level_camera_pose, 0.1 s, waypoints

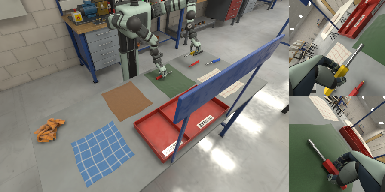R 138 750 957, 0 100 -1, 62 -1 -79, 28, tips 13 19 104, 18 60 105, 3 60 105, -11 60 102. L 393 618 1083, 0 100 0, -58 0 82, 18, tips 13 -22 105, 18 -52 106, 4 -53 105, -10 -52 102. Base. Camera 770, -1 72 69, 100 1 0
R534687489500600499562499421028t500500500i500500500m500500500r500500500 L598655521500600500442500582018t500500500i500500500m500500500r500500500 B500500500

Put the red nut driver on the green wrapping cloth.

R534684489500600500561500421028 L598654521500600500442500582004t500479493i499513495m500505498r500503499
